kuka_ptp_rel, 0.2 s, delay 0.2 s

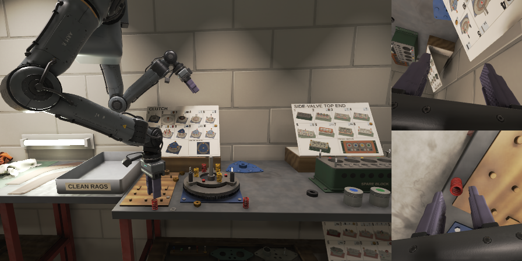R joints -36 22 -20 110 -12 -67 25, 156 -204 60, 0 0 -100, -27 96 0, 37. L joints 1 6 -18 135 11 -97 -4, 460 148 432, 59 -14 -79, 23 97 0, 76. Torso joints 671. Base. Camera 42 -947 419, 35 92 -18, 93 -36 -2

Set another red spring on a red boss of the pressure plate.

; hold
